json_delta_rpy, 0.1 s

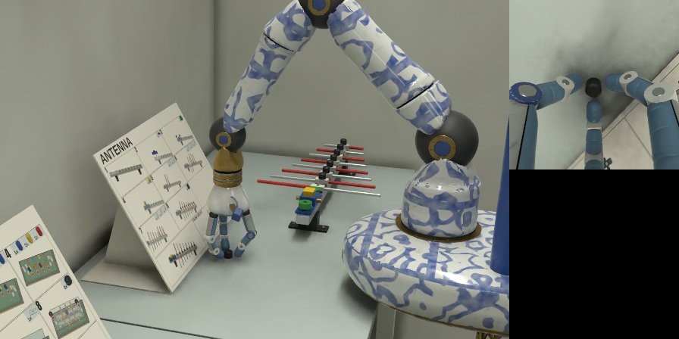R 483 -14 19, -1 -1 -100, 100 0 -1, 28, tips 0 -22 147, 19 11 147, -19 11 146. Base. Camera 33 1409 713, 25 -91 -33, -96 -27 2

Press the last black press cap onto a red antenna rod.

{"arm": {"position": {"x": -0.1, "y": 0.0, "z": -0.5}, "grip": 0.13, "thumb": {"thumb_x": 0.0, "thumb_y": 3.0, "thumb_z": 0.0}, "index": {"index_x": -2.1, "index_y": -1.0, "index_z": 0.0}, "middle": {"middle_x": 2.1, "middle_y": -1.1, "middle_z": 0.0}}}
